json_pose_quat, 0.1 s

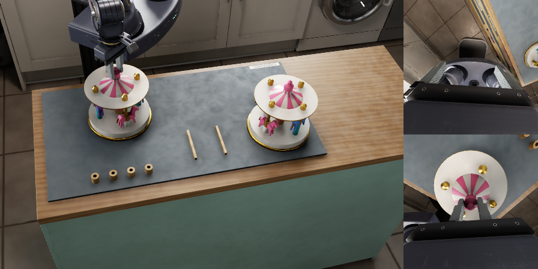R 249 -483 219, 0 0 -100, -17 -99 0, 29. L 304 55 423, 0 0 -100, 0 -100 0, 110. Base. Camera 919 -1418 1276, -24 60 -76, 90 42 6
{"right": {"position": [0.249, -0.483, 0.219], "rotation": [0.001, 0.996, -0.086, -0.001], "gripper": 0.029}, "left": {"position": [0.304, 0.055, 0.423], "rotation": [0.001, -1.000, 0.000, 0.001], "gripper": 0.110}, "base": [0.000, 0.000, 0.000]}

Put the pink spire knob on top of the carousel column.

{"right": {"position": [0.249, -0.483, 0.215], "gripper": 0.000}, "left": {"rotation": [0.000, -1.000, 0.000, 0.001]}}
